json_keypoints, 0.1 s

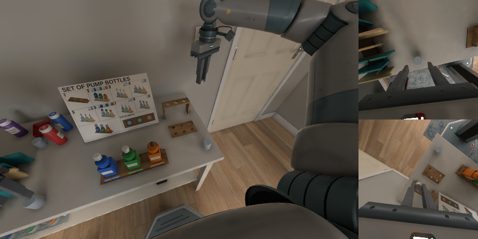R 625 -299 1084, 1 0 -100, -40 92 -1, 23. L 404 477 899, -14 1 -99, -10 -100 1, 66. Base. Camera 152 -25 1383, 64 -22 -74, -32 -95 1
{"right": {"points": [623.4, -298.6, 1204.1, 633.6, -318.4, 1084.2, 616.5, -279.3, 1083.9]}, "left": {"points": [421.0, 476.7, 1017.6, 399.9, 434.7, 899.2, 408.2, 519.9, 898.4]}, "base": [0.0, 0.0, 0.000]}

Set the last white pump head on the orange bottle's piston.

{"right": {"points": [574.1, -286.0, 1243.7, 585.7, -300.8, 1123.7, 563.4, -270.9, 1123.7]}, "left": {"points": [423.8, 475.1, 997.5, 403.0, 434.0, 878.7, 411.9, 519.1, 878.6]}, "base": [0.1, 0.0, 0.000]}
